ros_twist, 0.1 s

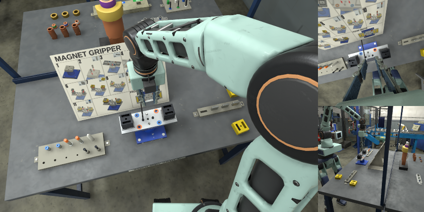R 421 185 220, 0 0 -100, 25 -97 0, 29. Base. Camera 87 145 824, 46 1 -89, 1 -100 0

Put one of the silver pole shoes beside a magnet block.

twist: {linear: {x: -0.054, y: 0.231, z: -0.008}, angular: {x: 0.00, y: 0.00, z: 0.00}}
gripper: {position: 0.023}
cmd_vel: {linear: {x: 0.000, y: 0.000}, angular: {z: 0.00}}
